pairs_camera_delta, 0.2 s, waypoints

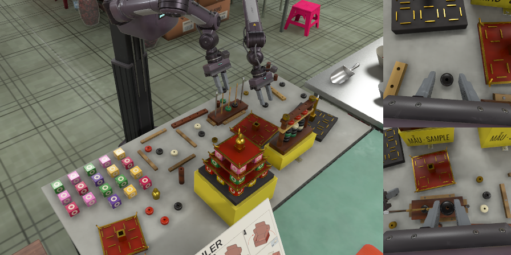R 135 -164 1412, 31 90 30, -77 43 -47, 27. L 347 -127 1557, 31 90 30, -77 43 -47, 46. Base. Camera 1812, 0 -74 -67

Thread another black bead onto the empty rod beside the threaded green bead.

R: position x=+0 y=+15 z=+14 rotation rx=-0.1 ry=+0.0 rz=+0.0 grip=-27 | L: position x=+0 y=+9 z=+8 rotation rx=-0.1 ry=-0.3 rz=-0.7 | base forward=+0 left=+0 turn_left=+0.0
